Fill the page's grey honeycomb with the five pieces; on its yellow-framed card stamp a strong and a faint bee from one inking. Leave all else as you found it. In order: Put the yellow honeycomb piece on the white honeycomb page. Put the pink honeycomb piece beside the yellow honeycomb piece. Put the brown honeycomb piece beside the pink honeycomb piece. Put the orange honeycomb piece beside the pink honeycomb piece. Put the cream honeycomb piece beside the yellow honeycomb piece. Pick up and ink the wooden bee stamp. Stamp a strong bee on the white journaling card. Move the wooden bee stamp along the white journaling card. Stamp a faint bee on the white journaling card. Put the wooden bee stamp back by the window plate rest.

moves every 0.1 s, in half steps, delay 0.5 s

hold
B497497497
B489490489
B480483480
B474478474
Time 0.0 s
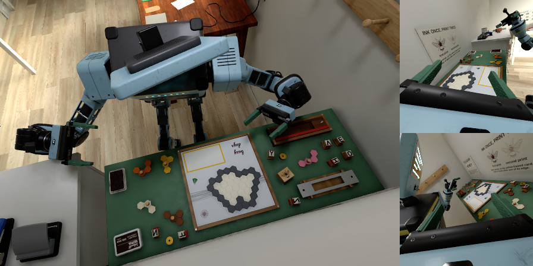C563 R405653319599507492490538408110e337714361 L541666335425507435443542570110e579713428

B475478474
B481483481
B491492491
hold
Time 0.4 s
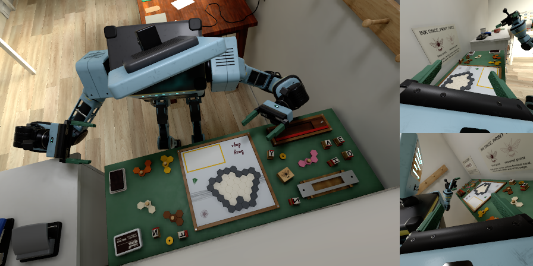C563 R400653322599507490488539409110e334714364 L537667335423507436444542572110e577713428

hold
hold
hold
hold
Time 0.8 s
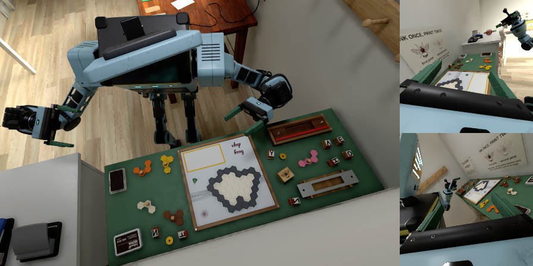C563 R383652336598507483482538409110e321714382 L521666340419507441449542575110e568713429

hold
hold
R500498500 L500496500
R499488502e487480509 L500488500e502486501
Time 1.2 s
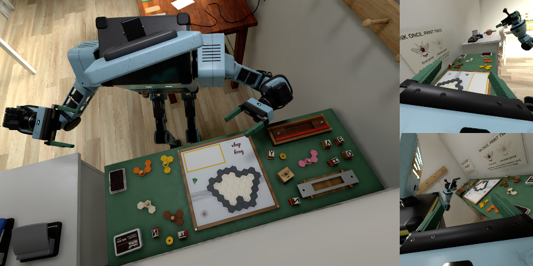C563 R385653335598507483482538409110e320715383 L522666339419507441449542575110e567713429

R499474502e478460519 L500474500e503472503
R499460502e478446519 L499462502e503460503
R500450500498500499500e481440513 L499452502498500499500e506454501
R500446500e481436509 L500446500e508450497
R500450500e485442509 L500450500e505454498
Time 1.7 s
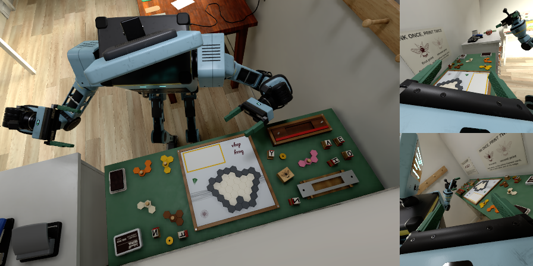C563 R384652335598507483482538409110e320714383 L522666339419507441449542575110e568713429

R500454500e490446508 L500452500e504456500
R500456500e492448507 L500456500e502456501
R499456502e493448510 L500458500e501458503
R499458502e495450511 L502458501e498460504
